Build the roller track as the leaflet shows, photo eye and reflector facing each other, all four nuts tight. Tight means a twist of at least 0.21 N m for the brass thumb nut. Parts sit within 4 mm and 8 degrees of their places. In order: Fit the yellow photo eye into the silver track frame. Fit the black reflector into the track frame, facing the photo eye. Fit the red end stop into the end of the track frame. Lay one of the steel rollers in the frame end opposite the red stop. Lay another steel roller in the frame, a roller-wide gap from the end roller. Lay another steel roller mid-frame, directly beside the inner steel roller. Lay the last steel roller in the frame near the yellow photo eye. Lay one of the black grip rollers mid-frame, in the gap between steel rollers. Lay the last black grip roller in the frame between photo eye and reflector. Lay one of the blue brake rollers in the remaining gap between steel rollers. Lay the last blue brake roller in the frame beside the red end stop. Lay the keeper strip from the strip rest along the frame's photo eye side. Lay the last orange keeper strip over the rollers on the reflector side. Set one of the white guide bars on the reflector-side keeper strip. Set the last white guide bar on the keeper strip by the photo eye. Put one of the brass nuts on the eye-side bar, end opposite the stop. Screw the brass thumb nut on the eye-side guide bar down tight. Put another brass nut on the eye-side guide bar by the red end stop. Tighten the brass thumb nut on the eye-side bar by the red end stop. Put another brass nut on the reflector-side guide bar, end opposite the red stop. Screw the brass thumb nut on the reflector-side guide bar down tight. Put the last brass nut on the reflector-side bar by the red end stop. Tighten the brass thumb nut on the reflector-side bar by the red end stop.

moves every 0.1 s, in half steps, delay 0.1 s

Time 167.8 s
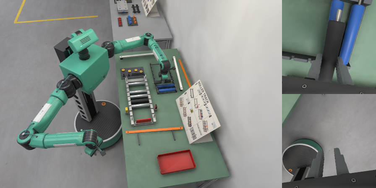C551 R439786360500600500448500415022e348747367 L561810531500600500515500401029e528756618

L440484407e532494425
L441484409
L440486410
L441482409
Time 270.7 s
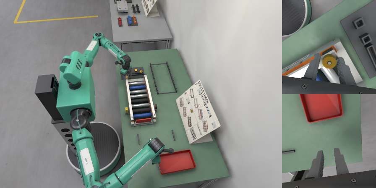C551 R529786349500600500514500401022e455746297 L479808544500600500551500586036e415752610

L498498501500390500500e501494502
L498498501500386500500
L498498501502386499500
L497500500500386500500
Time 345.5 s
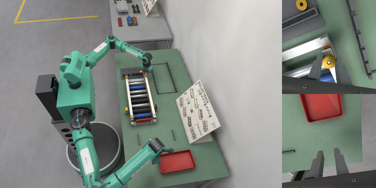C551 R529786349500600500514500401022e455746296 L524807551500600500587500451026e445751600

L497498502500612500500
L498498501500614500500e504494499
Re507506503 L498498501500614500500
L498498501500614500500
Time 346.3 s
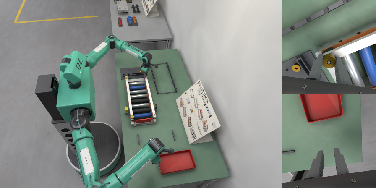C551 R529786349500600500514500401022e455746296 L524807551500600500438500422025e445750600

L497498500500614500500
L497498500500614500500e502498499
Re504500502 L497498500498614501500
L497498500498614501500e502498499
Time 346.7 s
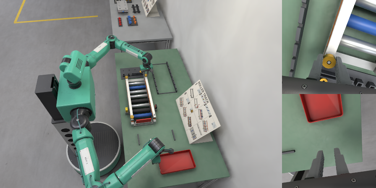C551 R530786350500600500514500401022e454745296 L524807551500600500402500482025e445751600

Re507506503 L496498501500614500500
Re505504504 L496500501500612500500e503494498
L496498501498612501500
L497500500498614501500
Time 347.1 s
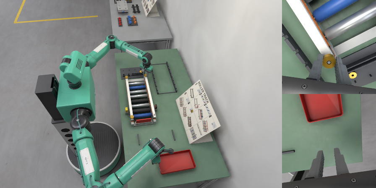C551 R529786349500600500514500401022e454746296 L524807551500600500426500567025e445750600

L496500501500614500500
Re505500504 L496500501500614500500e503496498
L496500501500614500500
L496500501500610500500
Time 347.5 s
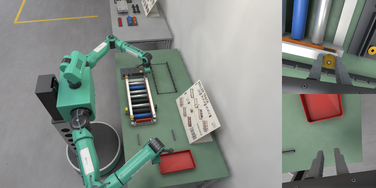C551 R529786349500600500514500401022e455746296 L524807551500600500488500599025e445750600

L496500501500578500500
hold
hold
L496498501500500500500
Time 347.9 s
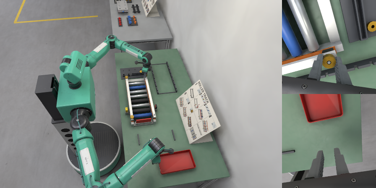C551 R529786349500600500514500401022e454746296 L524807551500600500533500594025e444750600

hold
L498498501
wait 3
L498498501500500500514
L498498501500500500511
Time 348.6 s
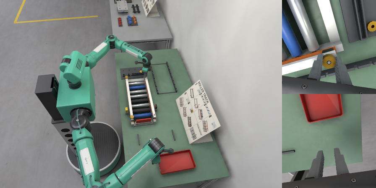C551 R529786349500600500514500401022e455746296 L524807551500600500533500595027e445750600

hold
L496498501500470500500
L496498501500426500500
L496498501500398500500
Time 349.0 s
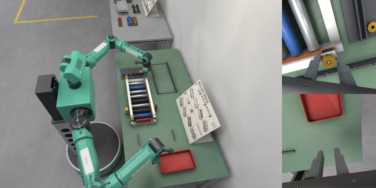C551 R529786349500600500514500401022e455746296 L524807551500600500526500597036e445750600

L497500500500388500500e503500498
Re504500502 L498500501500386500500
L498498501500386500500e503500498
Re507506503 L498500501500386500500
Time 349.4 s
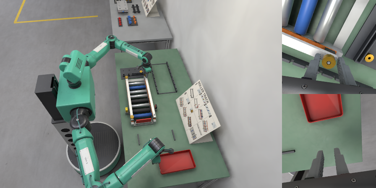C551 R529786350500600500514500401022e454745296 L524807551500600500451500587036e444751600

L500496500500386500500e508494497
Re507508503 L497502500501386502500
L498494501500388500500e503498498
L497496500500388500500
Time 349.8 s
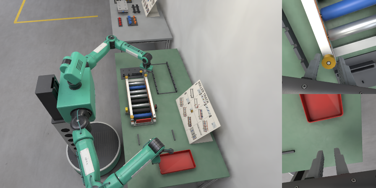C551 R529786350500600500514500401022e455747297 L524807551500600500403500524036e445750600

L494504502500386500500
L498498501500386500500e503502498
L498498501500386500500
L500498500500386500500
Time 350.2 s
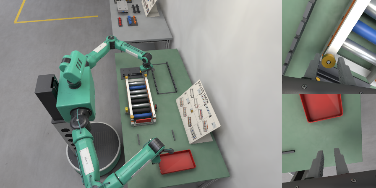C551 R529786350500600500514500401022e455745296 L524807551500600500416500445036e444752600

L497500500500386500500e506502498
Re507508503 L497498500500388500500
L498498501500388500500
L498496501500386500500
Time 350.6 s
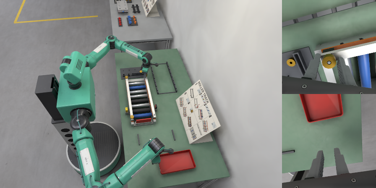C551 R529786349500600500514500401022e455746296 L524807551500600500492500400036e445751600

L496502501500386500500
L498498501500386500500
L498498501500386500500
L497498500500386500500e502502499
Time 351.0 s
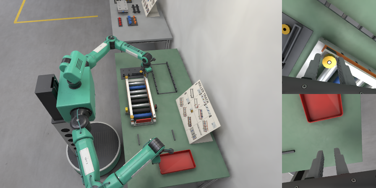C551 R529786349500600500514500401022e455746296 L524807551500600500568500427036e445753600

L497498500500388500500
L498498501500388500500
L498500501500386500500e502502499
L498500501500386500500
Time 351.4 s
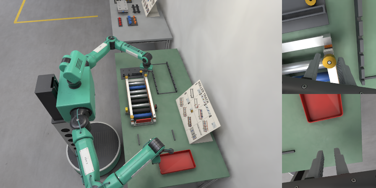C551 R529786349500600500514500401022e454745296 L524807551500600500599500488036e445753599

L497498500500388500500
L497498500500416500500e504500499
Re504506502 L498498501500458500500
hold
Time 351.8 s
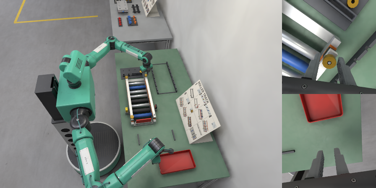C551 R529786349500600500514500401022e455746296 L524807551500600499581501559036e445753599

L498496501500500500464
hold
hold
hold
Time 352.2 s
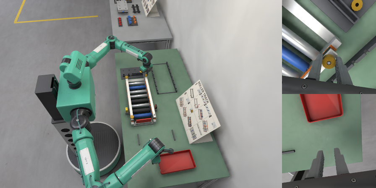C551 R529786349500600500514500401022e455746296 L524807551499600500578501563027e445752599

hold
L497498500502528499500
L497498500500572500500
L497498500499604498500
L497498500499612498500
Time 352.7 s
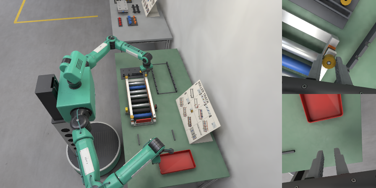C551 R529786350500600500514500401022e455746296 L524807551500600500597500525026e445752600

L497498500500614500500
L497500500500614500500e503498498
Re504500502 L497500500500614500500
L496500501500614500500e502498499
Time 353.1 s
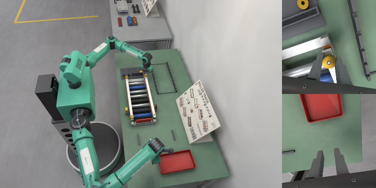C551 R529786349500600500514500401022e454745296 L524807551500600500589500455025e445752600

Re507506503 L496500501500614500500
L496500501500614500500e502496499
Re504506502 L496500501501614502500
L496500501501614502500e508492497
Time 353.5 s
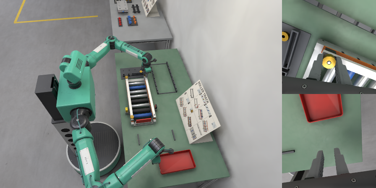C551 R530786349500600500514500401022e454745296 L524807551500600500518500402025e444752600

Re507506503 L496500501500612500500
L496500501500612500500
L496500501501614502500
L496500501501614502500
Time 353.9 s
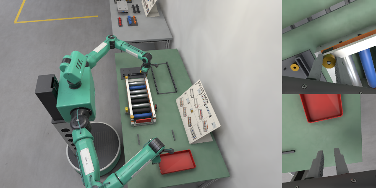C551 R529786349500600500514500401022e455746296 L524807551500600500450500414025e444750600

L496500501500614500500
L496500501500614500500
L496500501500614500500
L496500501500614500500e502498499
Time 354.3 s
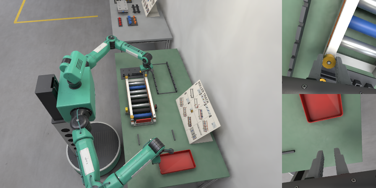C551 R529786349500600500514500401022e454746296 L524807551500600500402500478025e445751600

L496500501500614500500
L496500501500614500500
L496500501500614500500e504498499
Re507508503 L496500501500614500500
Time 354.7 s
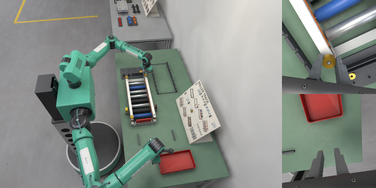C551 R529786349500600500514500401022e454746296 L524807551500600500424500565025e445751600

L496500501500612500500
L496500501500612500500
L496500501500614500500
L496500501500614500500
